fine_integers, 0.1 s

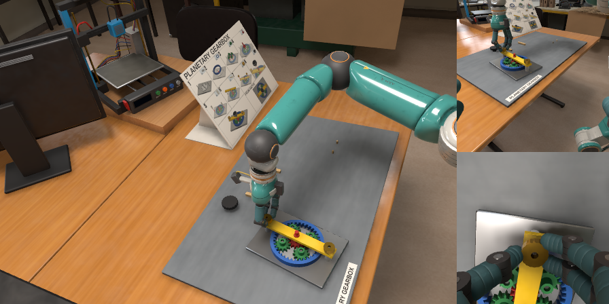R 495 -352 808, 1 0 -100, -59 -81 0, 15, tips 0 -17 145, 12 15 146, -12 16 146. L 374 170 958, -4 -96 -26, -100 5 -5, 126, tips 0 75 145, 12 -74 147, -12 -74 147. Base. Camera 636 261 1575, -9 -76 -65, -97 21 -12
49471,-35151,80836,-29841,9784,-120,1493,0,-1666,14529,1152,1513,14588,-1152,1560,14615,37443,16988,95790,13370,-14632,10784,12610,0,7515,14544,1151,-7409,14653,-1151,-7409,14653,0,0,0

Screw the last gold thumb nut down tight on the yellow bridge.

49413,-35228,80897,-29876,9682,-54,14,0,-918,14230,1152,1064,14388,-1151,1008,14415,37427,16979,95796,13371,-14633,10784,12610,0,7515,14544,1151,-7410,14652,-1152,-7410,14652,-17,5,1
